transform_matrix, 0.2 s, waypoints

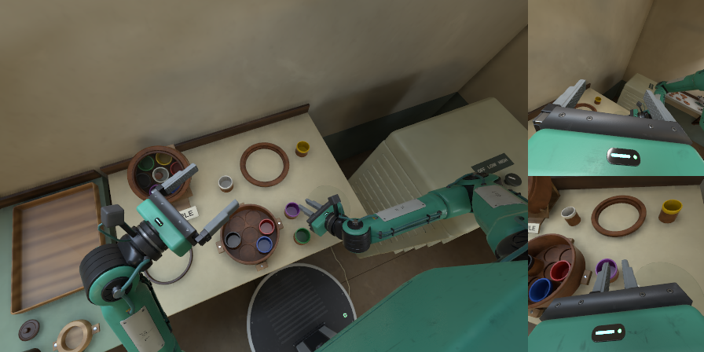R 406 -148 92, 77 13 -62, 17 -99 0, 23. L 468 109 443, 29 -96 -7, -95 -29 13, 110. Camera 279 116 871, 34 -23 -91, -50 -86 3
right matrix: 0.614 0.169 0.771 0.406 0.109 -0.986 0.129 -0.148 0.782 0.005 -0.624 0.092; gripper: 0.023
left matrix: 0.149 -0.947 0.286 0.468 -0.029 -0.293 -0.956 0.109 0.988 0.134 -0.071 0.443; gripper: 0.110

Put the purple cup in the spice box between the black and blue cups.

right matrix: 0.614 0.169 0.771 0.414 0.109 -0.986 0.129 -0.145 0.782 0.005 -0.624 0.088
left matrix: 0.148 -0.947 0.286 0.468 -0.029 -0.293 -0.956 0.109 0.988 0.134 -0.071 0.443
